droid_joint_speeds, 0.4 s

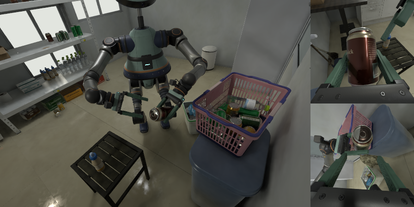R joints 65 28 -48 59 -66 71 5, 598 -75 848, 13 90 -41, 26 -43 -87, 80. L joints 62 22 -55 72 -97 47 -27, 637 0 810, 45 -74 -50, -85 -53 3, 66. Torso joints 165. Camera 1131 -57 1297, -77 6 -63, 15 98 -9

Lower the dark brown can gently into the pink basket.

[0.02, -0.05, -0.02, 0.07, -0.06, 0.01, -0.23, 0.00, 0.19, 0.35, 0.05, 0.18, -0.15, 0.10, 0.23, 0.25, 0.000]
